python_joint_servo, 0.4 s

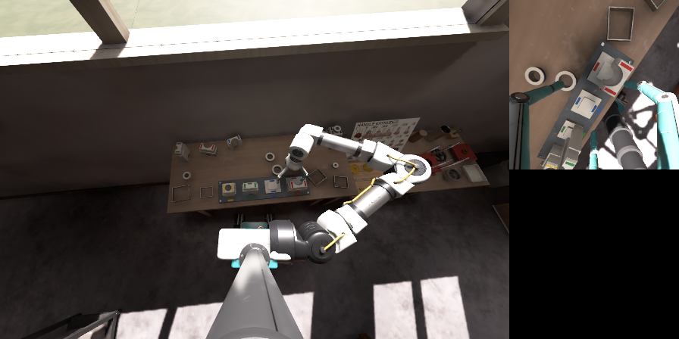R joints 112 57 -113 124 -81 82 57, 358 -190 171, -6 0 -100, -99 -11 6, 135, tips 0 -74 200, 64 37 199, -64 36 200. Torso joints 400. Base. Camera 44 -11 1059, 36 1 -93, 1 -100 -1
arm.servo_j([1.950, 1.003, -1.968, 2.158, -1.411, 1.429, 0.991])
arm.gripper.move(0.135)
arm.move_thumb(0.000, -0.074, 0.200)
arm.move_index(0.064, 0.037, 0.199)
arm.move_middle(-0.064, 0.036, 0.200)
torso.move(0.400)
base.move(0.000, 0.000, 0.000)

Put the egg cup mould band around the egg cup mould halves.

arm.servo_j([1.973, 0.798, -1.908, 2.133, -1.376, 1.384, 1.173])
arm.move_index(0.065, 0.037, 0.199)
arm.move_middle(-0.065, 0.037, 0.200)
